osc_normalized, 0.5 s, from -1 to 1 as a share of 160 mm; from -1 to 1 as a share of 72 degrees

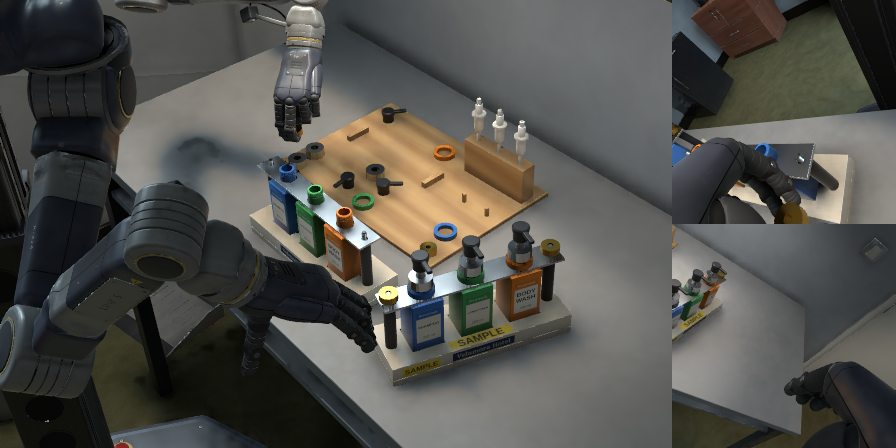R 271 -521 384, 0 0 -100, 98 20 0, 96, tips 15 -12 123, 21 106 124, 4 106 125, -13 107 122, -28 104 102. L 360 214 161, 0 0 -100, 42 91 0, 20, tips 15 -28 124, 24 -63 126, 7 -63 125, -10 -41 58, -22 -41 52. Base. Camera 212 -1287 1160, 10 77 -63, 98 -19 -7

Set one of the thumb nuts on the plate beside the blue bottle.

[-0.001, -0.002, -0.001, 0.000, 0.000, 0.000, -1.00, 0.000, 0.000, 0.000, 0.000, 0.000, 0.000, 0.000, 0.000, 0.000, 0.000, 0.000, 0.000, 0.000, 0.000, 0.000, -0.285, -0.285, 0.044, -0.001, -0.004, 0.033, 0.90, 0.000, 0.000, 0.000, 0.000, 0.000, 0.000, 0.000, 0.000, 0.000, -0.005, -0.009, -0.008, -0.002, -0.005, -0.011, 0.000, 0.000, 0.000]
